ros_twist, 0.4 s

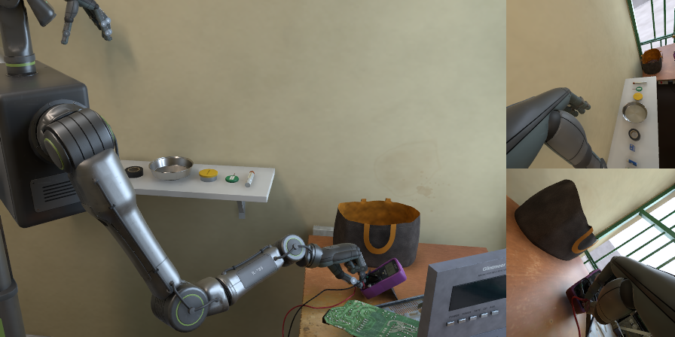R 739 -443 54, 41 -43 -80, 87 -7 49, 0, tips 13 47 147, 20 64 149, 8 54 74, -12 51 67, -26 49 60. L 336 369 660, 0 0 -100, -100 0 0, 114, tips 18 13 147, 25 -124 148, 5 -124 149, -15 -125 145, -33 -123 122. Camera -230 -1247 889, 55 74 -38, 80 -60 0

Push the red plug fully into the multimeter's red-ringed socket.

right_twist: {linear: {x: 0.001, y: -0.003, z: -0.008}, angular: {x: 0.00, y: 0.00, z: 0.00}}
right_gripper: {position: 0.000}
right_thumb: {thumb_x: 0.000, thumb_y: 0.000, thumb_z: 0.000}
right_index: {index_x: 0.000, index_y: 0.000, index_z: 0.000}
right_middle: {middle_x: 0.000, middle_y: 0.000, middle_z: 0.000}
right_ring: {ring_x: 0.000, ring_y: 0.000, ring_z: 0.000}
right_little: {little_x: 0.000, little_y: 0.000, little_z: 0.000}
left_twist: {linear: {x: 0.000, y: 0.000, z: 0.000}, angular: {x: 0.00, y: 0.00, z: 0.00}}
left_gripper: {position: 0.114}
left_thumb: {thumb_x: 0.000, thumb_y: 0.000, thumb_z: 0.000}
left_index: {index_x: 0.000, index_y: 0.000, index_z: 0.000}
left_middle: {middle_x: 0.000, middle_y: 0.000, middle_z: 0.000}
left_ring: {ring_x: 0.000, ring_y: 0.000, ring_z: 0.000}
left_little: {little_x: 0.000, little_y: 0.000, little_z: 0.000}
